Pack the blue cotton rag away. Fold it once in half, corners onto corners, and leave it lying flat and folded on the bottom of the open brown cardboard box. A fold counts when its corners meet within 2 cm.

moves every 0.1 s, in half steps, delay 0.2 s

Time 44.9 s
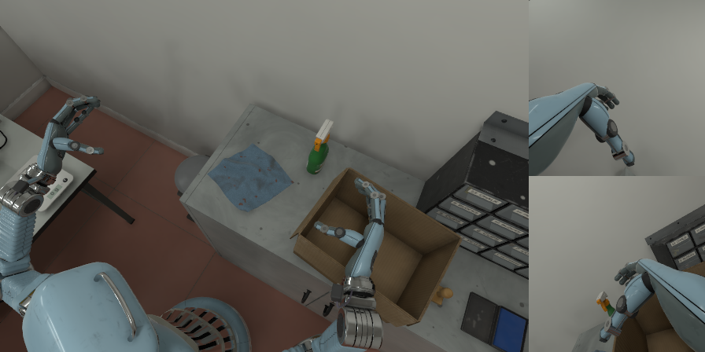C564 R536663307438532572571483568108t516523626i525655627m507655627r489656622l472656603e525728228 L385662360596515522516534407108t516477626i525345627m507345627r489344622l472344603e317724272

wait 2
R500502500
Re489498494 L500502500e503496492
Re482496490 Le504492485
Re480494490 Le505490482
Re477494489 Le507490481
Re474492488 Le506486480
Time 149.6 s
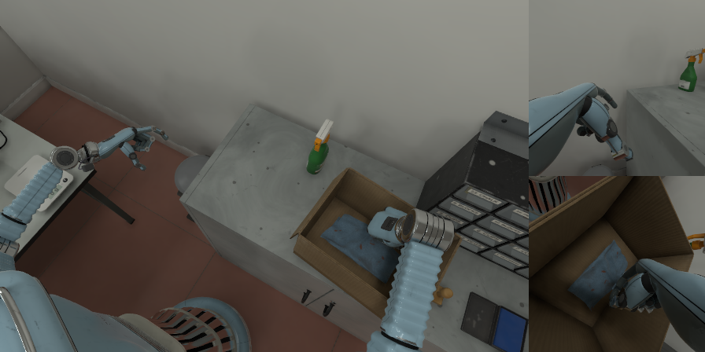C564 R576700295565572477449564557000t517575624i521589626m506569568r491563559l478562551e538656222 L401716373558578478449514415064t516471626i516351627m507431582r490437572l479440563e323690284

R457536540504486522500t501509497i502489496m500499505r500500505l501499504
R445548554504480529500t502517493i504479491m501500503r500500503
R442550555505478531500t502518492i503479490m501500499r500501499l500500499 L500500500
R446548551506480528500t501512494i502487494m501500496r500500497l500501497
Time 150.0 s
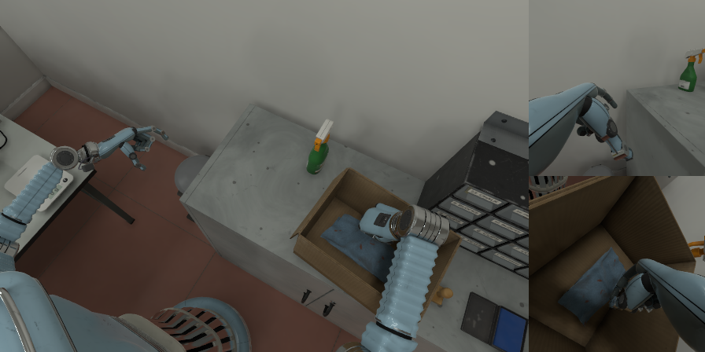C564 R569706301558579482439557554000t516576624i521588625m506568570r491563561l479562554e537658226 L401716373558578478449514415064t516471626i516351627m507431582r490437572l479440563e323690285

R453546546505484524500t501507496i502493497m500500496r500500497
R466544531503488516500t501503498i501498499r500500497l500501497
R479540516502492510500t501498500i501504502m499500496r500500497l500501497
R491538504t500494502i498508503r500501497l499501497
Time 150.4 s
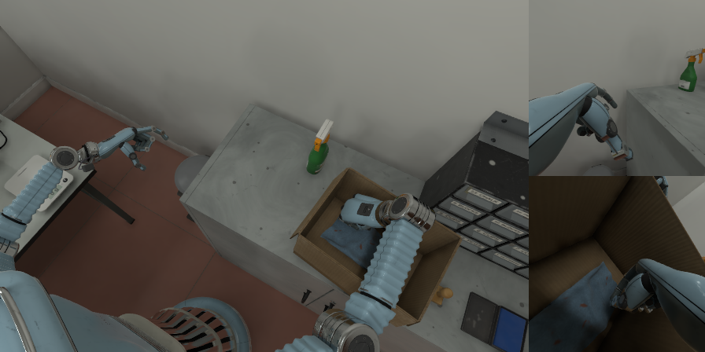C564 R558716312544590492422542547000t516577623i519586625m507569568r491563559l478562552e531662240 L401716373558578478449514415064t516471626i516351627m507431582r490437572l479440563e323690284

R497536499m500499499r500501500l500499500
R496524491t500498501i499502501m500499504r500501504l501499504
R492508482t501509497i502489496m500499506r500500506l502498505
R489500476t502517493i505476490m500500504r500500504
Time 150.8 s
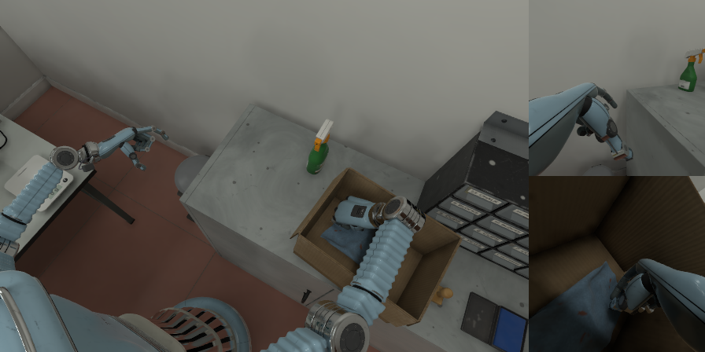C564 R555725314540592494419538544000t516572625i519593628m506569565r491564556l477563549e528665244 L402716373558578478449514415064t516471626i516351627m507431582r490437572l479440563e323690285

R486500475t502518492i504476489m501500500r499500500l501500500
R487498477m501500498r499501498l500501498
R485500478t502515494i504482492m500500498r499501497
R485500476m500500498l500501498
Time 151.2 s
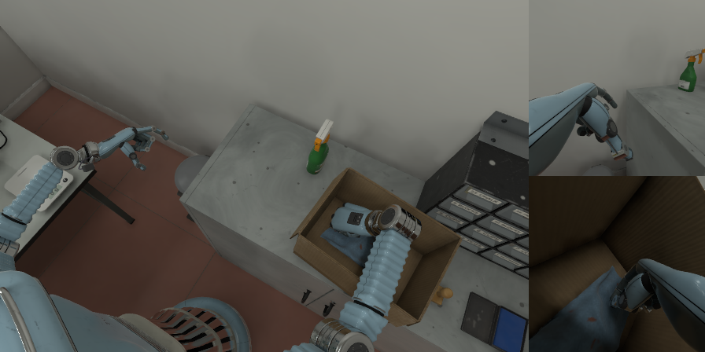C564 R552726309541591494419539545000t516576623i520585625m507568569r491564561l479562553e530669237 L402716373558578478449514415064t516471626i516351627m507431582r490437572l479440563e323690285

R487498477t502516494
R492470484i504481491
R495440494
R500446500495512504500t502513497i502488494m500499501r500499502l501499501
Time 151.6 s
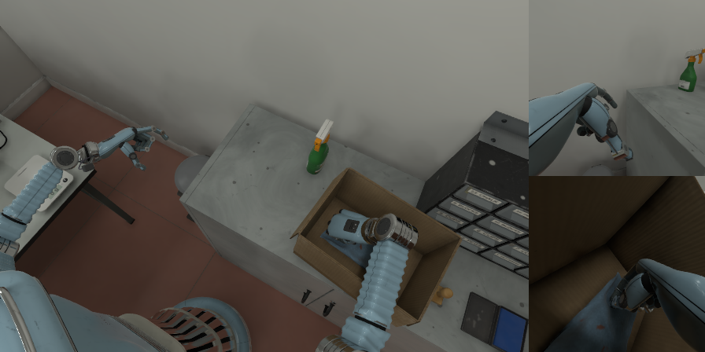C564 R549725304540591494419539545000t515576624i519585626m507569568r490565558l478563551e532672229 L402716373558578478449514415064t516471626i516351627m507431582r490437572l479440563e323691285

R501472502493526508500t501502502i499507500m500499506l502498506
R502488499491532509500t501490502i497524502m500500511r500497509l501498509
R504492498491534509500t501488501i497526501m500500507r500499511l500499505
R504490498491534509500t500493500l500500502
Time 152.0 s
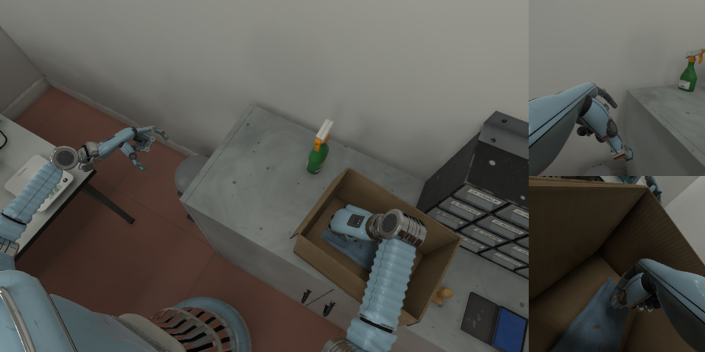C564 R549716304536592486424538553000t516576627i519589626m507570571r491564560l479561555e533668228 L401716373558578478449514415064t516471626i516351627m507431582r490437572l479440563e323690284

R502490499491534509500t500496500i499508500m500500505r500501505l501500502
R502490499491534509500t500501500l501500502
R504492498491532509500t500498500l501500502
R504492498491532509500t500500499m500500501l501500502
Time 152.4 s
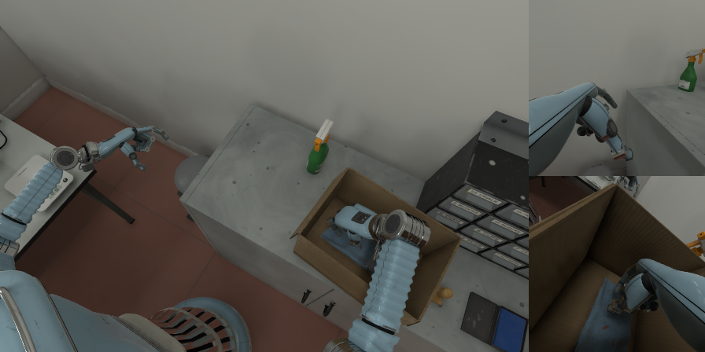C564 R549714303526593473436538567008t516567627i517612627m507569578r491563570l479561559e534668228 L402716373558578478449514415064t516471626i516351627m507431582r490437572l479440563e323690284

R502492499491534509500t501506498i500499500e505492491
R502492499493534508500t500503499l501500502
R504494500494532505500t499502499
R503496503494532505500
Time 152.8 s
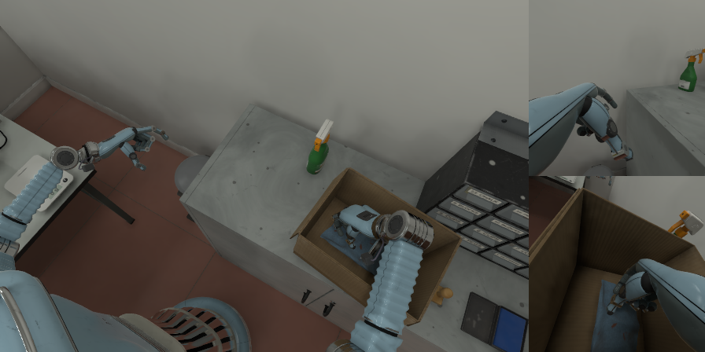C564 R549712302509591460455540580009t517565628i516612628m507570582r491563571l480560562e534667227 L402716373558578478449514415064t516471626i516351627m507431582r490437572l479440563e323691285

R503496505495534504500
R503498505497536503500
R503500505497534503500
R504500509499534503500
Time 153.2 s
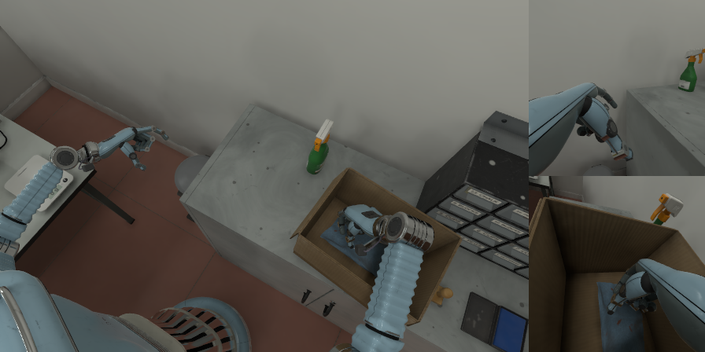C564 R549711303494589456475542587010t517565627i516612628m507570582r491563572l480560563e535667225 L402716373558578478449514415064t516471626i516351627m507431582r490437572l479440563e323691285

R503500512501536502500
R503502512500536500500
R503504512500534500500
R504504514500534500500
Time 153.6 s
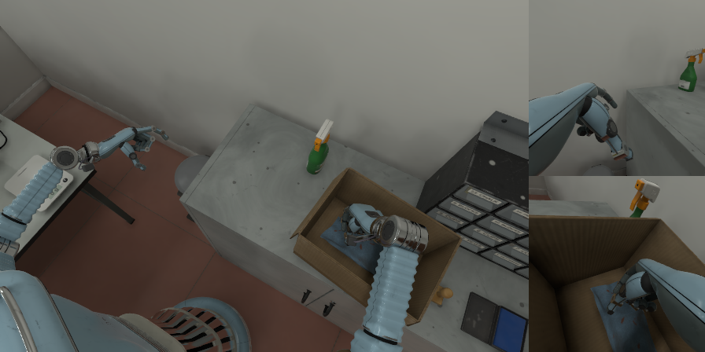C564 R549711305482589458496542590010t517565627i516612628m507570582r491563572l480560563e535668222 L402716373558578478449514415064t516471626i516351627m507431582r490437572l479440563e323691285

R502506514499536498500
R501506513501536497500
R501504513502534499500
R502500508502522499500
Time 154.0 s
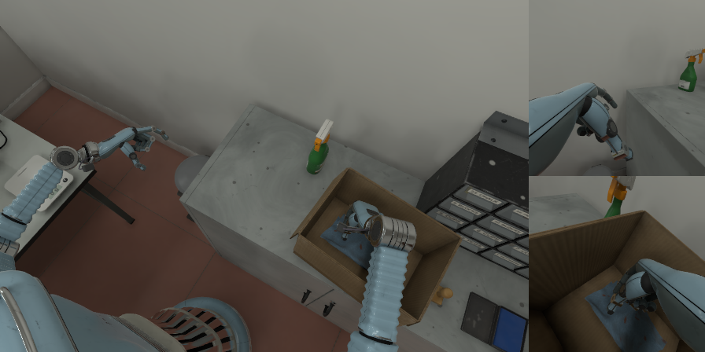C564 R550713309470589465524543587010t517565627i516612628m507570582r491563572l480560563e535669221 L402716373558578478449514415064t516471626i516351627m507431582r490437572l479440563e323691285

R500500504
R500500500
R500500500500500500500
hold
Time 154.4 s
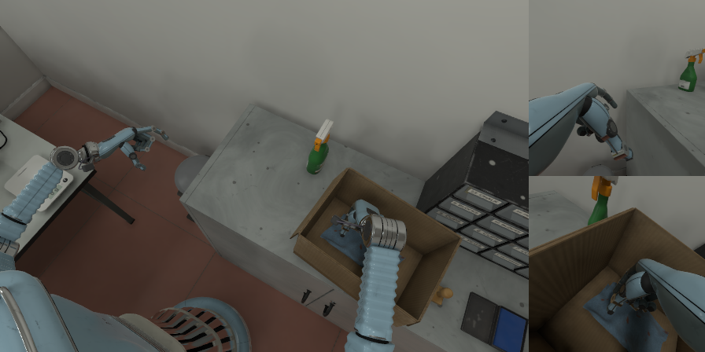C564 R550713310466589470536542583010t517565627i516612628m507570582r491563572l480560563e534671221 L402716373558578478449514415064t516471626i516351627m507431582r490437572l479440563e323691285

R499498498
R496470491500512500500
R494434483500526500500m500499500
R494416478500532500500
R492414477500534500500
R491414480498534501500t500501500
